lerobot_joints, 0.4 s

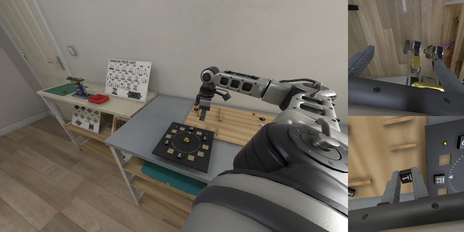R joints 100 100 -97 102 88 -93 -21, 307 -531 84, 1 -2 -100, -39 92 -2, 21. L joints 136 58 -101 103 121 -112 48, 360 280 317, 0 0 -100, 0 -100 0, 110. Torso joints 372. Base. Head -49 34. Camera 98 -66 423, 54 -62 -57, -75 -66 0
{"right_j1.pos": 100.4, "right_j2.pos": 100.1, "right_j3.pos": -97.3, "right_j4.pos": 102.2, "right_j5.pos": 87.9, "right_j6.pos": -92.9, "right_j7.pos": -21.2, "right_grip.pos": 19, "left_j1.pos": 136.3, "left_j2.pos": 58.3, "left_j3.pos": -101.1, "left_j4.pos": 102.9, "left_j5.pos": 120.9, "left_j6.pos": -112.0, "left_j7.pos": 48.5, "left_grip.pos": 100, "t1.pos": 372.0, "forward.pos": 0.0, "left.pos": 0.0, "turn_left.pos": 0.0, "pan.pos": -48.8, "tilt.pos": 34.4}

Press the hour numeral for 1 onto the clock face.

{"right_j1.pos": 101.1, "right_j2.pos": 105.0, "right_j3.pos": -98.7, "right_j4.pos": 119.0, "right_j5.pos": 88.4, "right_j6.pos": -93.4, "right_j7.pos": -5.5, "right_grip.pos": 0, "left_j1.pos": 136.3, "left_j2.pos": 58.3, "left_j3.pos": -101.1, "left_j4.pos": 103.1, "left_j5.pos": 120.9, "left_j6.pos": -111.9, "left_j7.pos": 48.5, "left_grip.pos": 100, "t1.pos": 373.2, "forward.pos": 0.0, "left.pos": 0.0, "turn_left.pos": 0.0, "pan.pos": -48.8, "tilt.pos": 34.4}
